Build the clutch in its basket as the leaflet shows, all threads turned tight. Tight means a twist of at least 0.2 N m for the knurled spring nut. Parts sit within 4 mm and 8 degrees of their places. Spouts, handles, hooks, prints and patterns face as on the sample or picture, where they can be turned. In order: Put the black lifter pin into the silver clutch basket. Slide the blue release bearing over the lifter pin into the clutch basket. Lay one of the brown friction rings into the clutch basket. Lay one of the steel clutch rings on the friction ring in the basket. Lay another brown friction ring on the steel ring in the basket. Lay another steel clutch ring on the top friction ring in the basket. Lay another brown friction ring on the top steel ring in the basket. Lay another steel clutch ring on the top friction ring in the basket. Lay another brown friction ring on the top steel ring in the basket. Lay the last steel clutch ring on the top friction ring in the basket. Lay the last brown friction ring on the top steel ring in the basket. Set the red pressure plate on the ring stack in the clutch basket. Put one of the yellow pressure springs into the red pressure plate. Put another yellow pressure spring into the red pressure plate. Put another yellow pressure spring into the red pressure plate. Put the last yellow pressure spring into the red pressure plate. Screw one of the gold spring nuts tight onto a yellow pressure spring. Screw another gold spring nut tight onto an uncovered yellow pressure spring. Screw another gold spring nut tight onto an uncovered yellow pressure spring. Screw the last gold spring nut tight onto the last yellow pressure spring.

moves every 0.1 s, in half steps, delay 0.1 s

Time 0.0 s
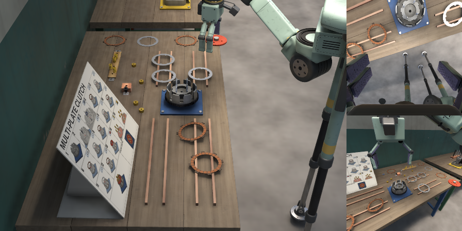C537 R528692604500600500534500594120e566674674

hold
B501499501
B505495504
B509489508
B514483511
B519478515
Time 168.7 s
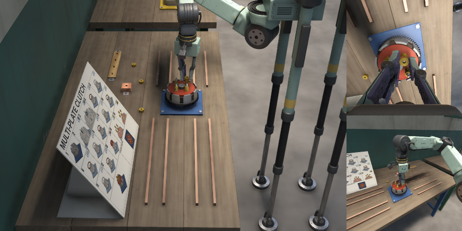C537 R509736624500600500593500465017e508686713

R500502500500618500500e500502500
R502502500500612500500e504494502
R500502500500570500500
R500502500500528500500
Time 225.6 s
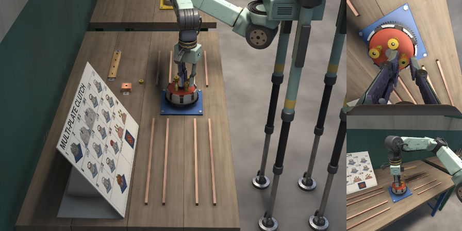C537 R509737614500600500587500450023e504686703

R500500500500414500500
R500500502500392500500
R500500502500388500500e486534495
R500500500500386500500e492520497
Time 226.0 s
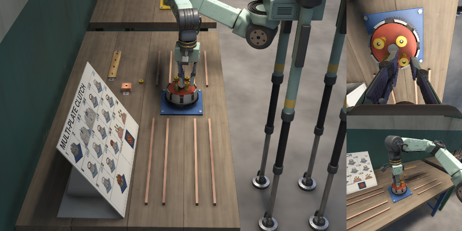C537 R508737614500600500600500497023e502692702

R500500500500386500500e500500500
R500500500500386500500e500500500
R500500502500388500500e502496500
R498502500500388500500e500500500
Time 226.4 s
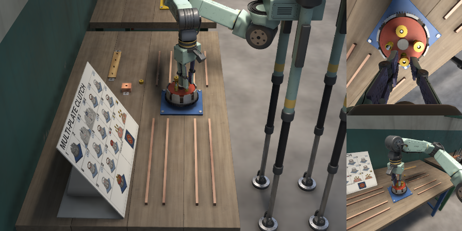C537 R509737614500600500570500572023e501694702

R498500500500388500500e500498500
R500500500500388500500e498504498
R500500500500386500500e500500500
R500500500500386500500e500500498
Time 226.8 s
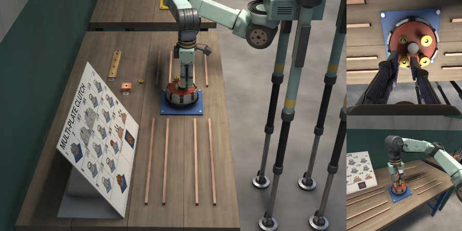C537 R508737614500600500496500600023e501694702

R498500500500384500500e502496500
R500500500500386500500e498504498
R500500500500386500500
R500500498500388500500
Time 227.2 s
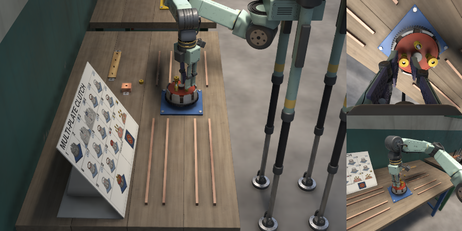C537 R508737614500600500424500565023e501694702

R498502498500392500485
R500500500500428502500
R500500500500478502500
R500498500500538500500e507476507
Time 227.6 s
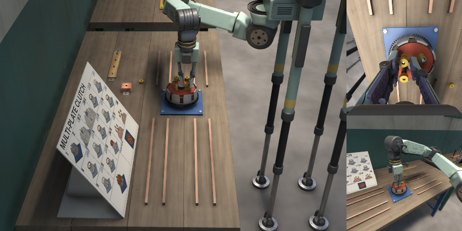C537 R508737614500600500400500501019e498702700

R498500500500586500500
R500500502500610500500
R500500502500614500500
R500500502500616500500
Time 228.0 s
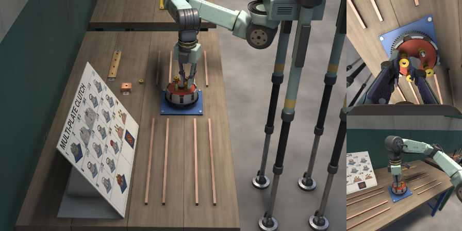C537 R508737614500600500411500546017e500696702

R500500500500616500500
R500500500500614500500
R502500500500614500500e510478503
R502500500500614500500e500500500
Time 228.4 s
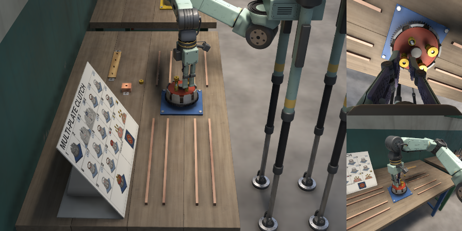C537 R508737614500600500474500597017e504687704

R502500500500612500500e500500500
R502500500500614500500e500500500
R502500498500614500500e502496500
R502500498500614500500e496506498
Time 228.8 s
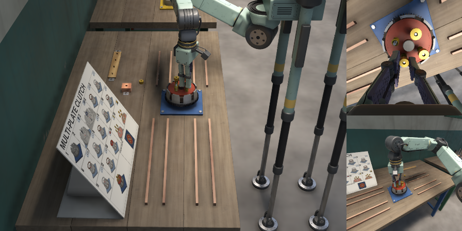C537 R508737614500600500553500585017e504686704

R502500498500614500500e502496500
R502500498500614500500e500500500
R500500498500614500500e500498500
R500500496500612500500e496504498
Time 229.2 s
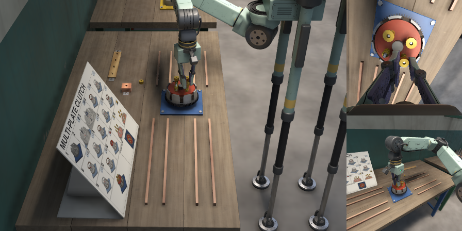C537 R508737614500600500598500519017e504686704

R500500496500608500510e504490500
R500500496500570500506e502496500
R500500498500530500500e496506498
hold
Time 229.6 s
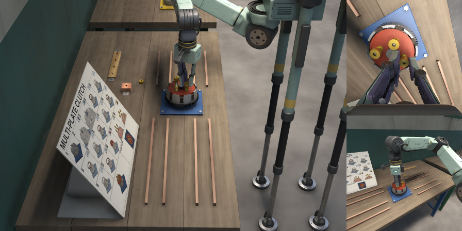C537 R509737614500600500587500451017e505685704

hold
hold
hold
hold
hold
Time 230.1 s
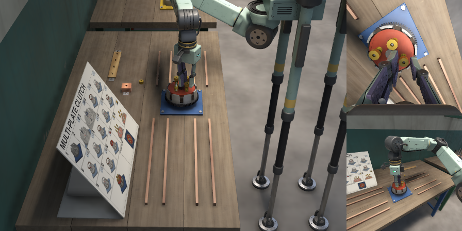C537 R509737614500600500586500449023e504686703

R500500500500456500500
R500500500500412500500
R500500500500390500500
R500500500500390500500
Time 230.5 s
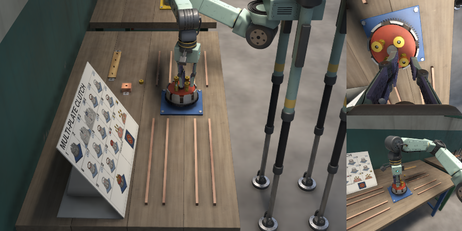C537 R509737614500600500599500486023e502690703

R500500500500386500500e494516497
R500500500500390500500e500502502
R500500502500388500500e504492502
R500500500500388500500e498504498
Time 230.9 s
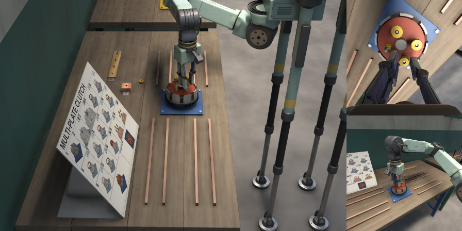C537 R509737614500600500572500569023e501694702

R500500502500388500500e502498502
R500500500500388500500e500502500
R498500500500388500500e502496502
R498500500500390500500e498504500
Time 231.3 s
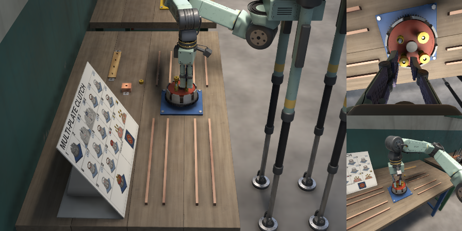C537 R509737614500600500510500600023e501695702

R500500500500388500500e502494502
R500500500500390500500e500500500
R500500500500388500500e502496500
R500500500500388500500
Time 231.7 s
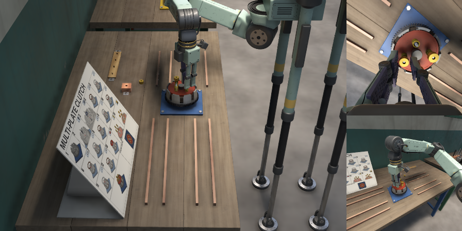C537 R508737614500600500436500576023e501694702

R498500500500388500500
R498500498500394500485e487534489
R500500498500430500500
R502500500500476502500
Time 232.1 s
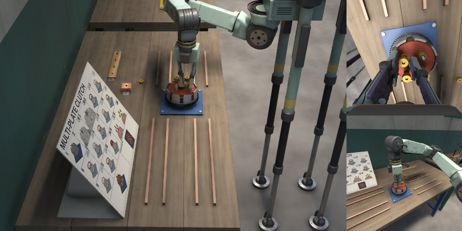C537 R508737614500600500401501511019e499700701

R500500500500542502500
R500500502500592500500
R500500502500616500500
R502500502500622500500
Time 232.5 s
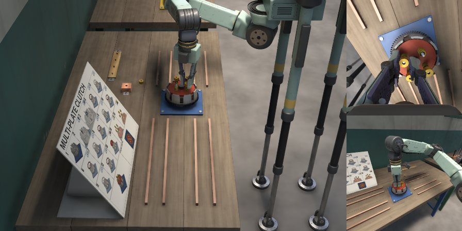C537 R508737614500600499412500547017e500697702

R502500500500620498500
R502500500500620498500
R502500500500620500500e512474503
R502500500500622500500e500498500
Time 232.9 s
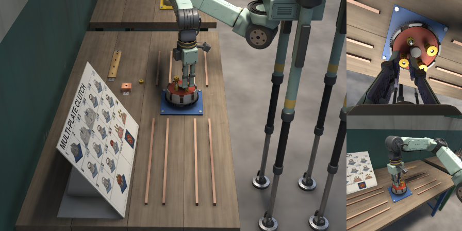C537 R508737614500600500480500598017e504687704

R502500498500620500500e500498500
R502500498500624500500e498502498
R502500498498624500500e500502500
R500500498498624500500e498504500
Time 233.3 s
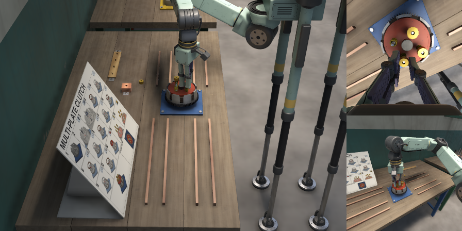C537 R509737614500600500560500580017e504686703

R500502498500626500500e500500500
R500502500500620500510e500500500
R500502500500578500505
R500500500500530500500
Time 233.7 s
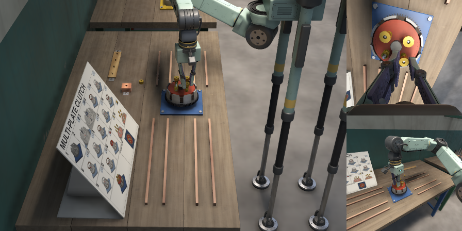C537 R509737614500600500600500510019e504687703

R500500500500470500500
R500500500500426500500
R500500500500404500500
R500500500500400500500
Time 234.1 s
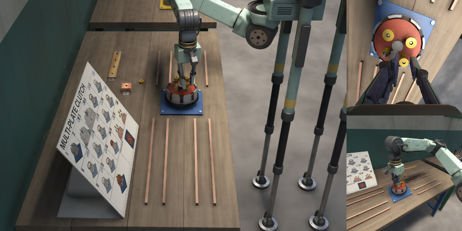C537 R509737614500600500593500537022e503689703

R500500500500398500500e492520497
R500500500500402500500e498506500
R500500502500402500500e502496500
R498500500500400500500e500500500
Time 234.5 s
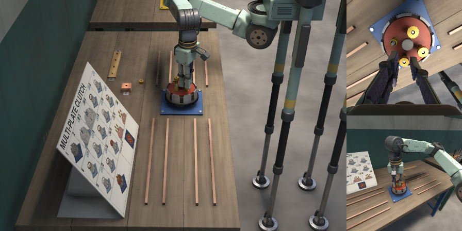C537 R509737614500600500544500590022e501694702

R498500500500400500500e496510498
R500500500500406500486e500500500
R500500500500438500500
hold
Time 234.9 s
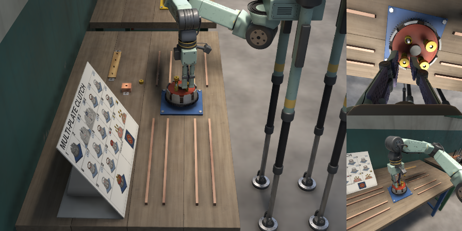C537 R508737614500600500477500597020e501695702

R500500500500526500500e508482503
R500500500500562500500
R500500500500582500500
R500500498500584500500
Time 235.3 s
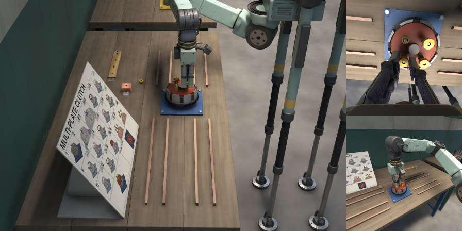C537 R508737614500600500501500600017e502691703

R500500498500584500500
R500500500500580500500e502494502
R500500500500554500500
Re496510500
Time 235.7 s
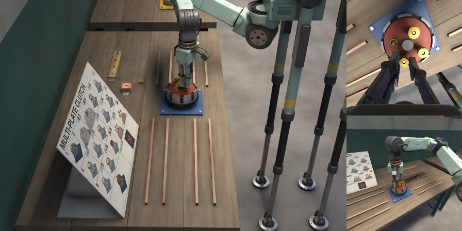C537 R509737614500600500553500585017e504686703

hold
hold
R500500500500550500500
R500500500500600500500e506488503
